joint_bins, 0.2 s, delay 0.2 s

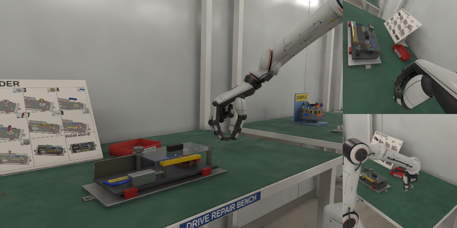R joints -11 8 112 30 50 -89, 565 213 73, -1 1 -100, 52 86 0, 18, tips 21 46 176, 34 86 178, 8 86 177, -14 61 79, -31 59 72. Torso joints 367. Camera -282 726 259, 94 -33 -12, -33 -94 0

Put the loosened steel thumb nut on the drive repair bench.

128 131 129 133 125 124 6 128 128 128 128 128 128 128 128 128 128 128 128 128 128 128 128
